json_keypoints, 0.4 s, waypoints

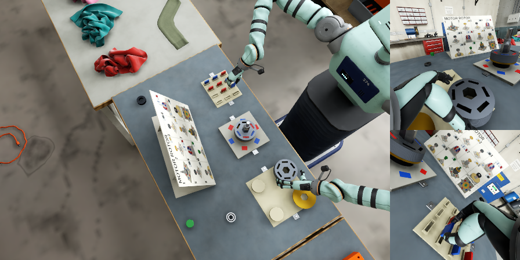R 465 -334 59, 1 0 -100, 100 -3 1, 12, tips 13 21 104, 13 54 105, 6 37 60. L 498 177 48, -11 -63 -77, -98 17 0, 81, tips 13 19 99, 18 -98 99, 3 -98 100. Base. Camera 930 186 1279, -14 -31 -94, -86 50 -4
{"right": {"points": [464.8, -333.8, 179.0, 449.3, -333.0, 58.9, 481.5, -334.1, 59.1], "thumb": [12.7, 20.7, 104.3], "index": [13.2, 54.4, 105.1], "middle": [5.7, 36.5, 59.9]}, "left": {"points": [511.3, 253.3, 140.4, 448.6, 186.2, 48.2, 547.7, 168.8, 48.3], "thumb": [12.7, 19.2, 98.9], "index": [17.8, -97.6, 99.4], "middle": [3.5, -98.3, 100.3]}, "base": [0.0, 0.0, 0.000]}

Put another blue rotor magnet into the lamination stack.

{"right": {"points": [497.8, -240.2, 212.6, 487.3, -237.9, 92.6, 506.6, -242.9, 92.5], "thumb": [13.5, 31.8, 101.7], "index": [14.4, 44.2, 102.0], "middle": [5.7, 36.5, 56.2]}, "left": {"points": [512.1, 253.8, 139.7, 449.3, 186.7, 47.6, 548.4, 169.3, 47.7], "thumb": [12.7, 19.6, 98.3], "index": [17.8, -97.7, 98.8], "middle": [3.4, -98.2, 100.4]}, "base": [0.1, -0.1, 0.000]}
